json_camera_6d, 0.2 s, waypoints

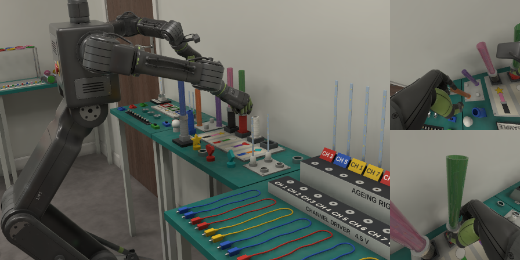R 187 -73 1797, 23 63 74, 94 6 -35, 17, tips 14 24 124, 15 69 125, 7 44 69, -10 40 61, -21 40 55. L -1 -215 1864, 6 95 31, -61 28 -74, 20, tips 15 -22 124, 15 -72 125, 7 -44 74, -10 -40 66, -21 -39 60. Base. Camera 1352, -6 -95 -31
{"right": {"position": [0.187, -0.073, 1.797], "rotation": [0.265, -0.776, 0.572, 0.936, 0.063, -0.347], "gripper": 0.017, "thumb": [0.014, 0.024, 0.124], "index": [0.015, 0.069, 0.125], "middle": [0.007, 0.044, 0.069], "ring": [-0.010, 0.040, 0.061], "little": [-0.021, 0.040, 0.055]}, "left": {"position": [-0.001, -0.215, 1.864], "rotation": [0.790, 0.146, -0.596, -0.611, 0.275, -0.742], "gripper": 0.020, "thumb": [0.015, -0.022, 0.124], "index": [0.015, -0.072, 0.125], "middle": [0.007, -0.044, 0.074], "ring": [-0.010, -0.040, 0.066], "little": [-0.021, -0.039, 0.060]}, "base": [0.000, 0.000, 0.000]}

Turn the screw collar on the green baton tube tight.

{"right": {"position": [0.186, -0.073, 1.798], "rotation": [0.401, -0.759, 0.513, 0.855, 0.110, -0.506], "gripper": 0.003, "thumb": [0.015, 0.025, 0.124], "index": [0.016, 0.068, 0.125], "middle": [0.007, 0.044, 0.070], "ring": [-0.010, 0.040, 0.062], "little": [-0.020, 0.040, 0.056]}, "left": {"position": [-0.001, -0.215, 1.865], "rotation": [0.790, 0.146, -0.596, -0.611, 0.275, -0.742], "gripper": 0.020, "thumb": [0.015, -0.022, 0.124], "index": [0.016, -0.071, 0.125], "middle": [0.007, -0.044, 0.074], "ring": [-0.010, -0.041, 0.066], "little": [-0.021, -0.039, 0.060]}, "base": [0.000, 0.000, 0.000]}
